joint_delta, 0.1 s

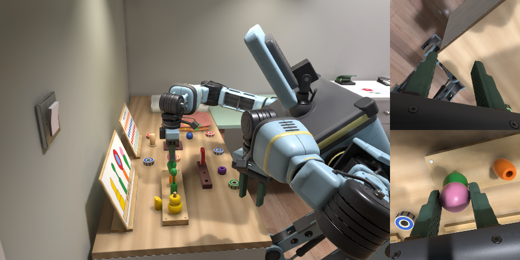R joints 135 34 -88 94 -82 96 -120, 555 -160 106, 0 0 -100, -2 100 0, 35. L joints 153 55 -88 133 -62 97 118, 358 212 172, 0 1 -100, 62 -79 0, 44. Torso joints 256. Base. Camera 589 878 647, -10 -92 -39, -99 10 2

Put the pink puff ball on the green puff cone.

R493501497502494494500489 L500500500499500500500500 B500500500
